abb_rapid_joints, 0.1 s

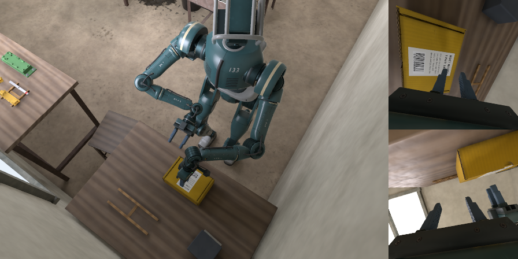R joints 66 23 -115 118 -20 -99 113, 452 -51 924, 97 3 -25, -2 100 6, 58. L joints 54 16 -47 83 34 -94 -50, 591 105 938, 37 -1 -93, 93 -3 37, 29. Torso joints 427. Base. Camera 830 361 2227, -34 -26 -90, -56 83 -2
T_ROB_R: MoveAbsJ [65.6,23.3,-114.8,118.3,-19.8,-98.7,113.1], vmax, fine, tool0;
T_ROB_R: g_MoveTo 57.7;
T_ROB_L: MoveAbsJ [54.2,15.9,-47.1,82.6,34.1,-94.5,-49.7], vmax, fine, tool0;
T_ROB_L: g_MoveTo 29.1;
Set_torso [426.7];
Set_base [0.0,0.0,0.0];

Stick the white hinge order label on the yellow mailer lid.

T_ROB_R: MoveAbsJ [66.9,26.2,-114.7,121.3,-19.8,-99.6,112.6], vmax, fine, tool0;
T_ROB_R: g_MoveTo 70.9;
T_ROB_L: MoveAbsJ [53.5,17.9,-46.1,86.0,35.2,-96.2,-49.5], vmax, fine, tool0;
T_ROB_L: g_MoveTo 39.6;
Set_torso [425.6];
